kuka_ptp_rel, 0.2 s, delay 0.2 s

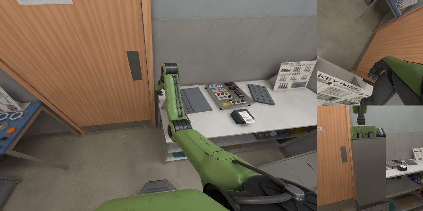R joints 46 -8 79 -101 -81, 652 -114 330, 29 -49 -82, 27 87 -42, 55, tips 15 12 124, 23 82 125, 6 82 125, -10 40 66. Torso joints 929. Base. Camera 127 -8 821, 64 -7 -76, -10 -99 0

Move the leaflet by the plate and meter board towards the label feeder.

PTP_REL {A1 -0.35, A2 -0.26, A3 -0.68, A4 -0.73, A5 -5.24}
GRIP(55.5)
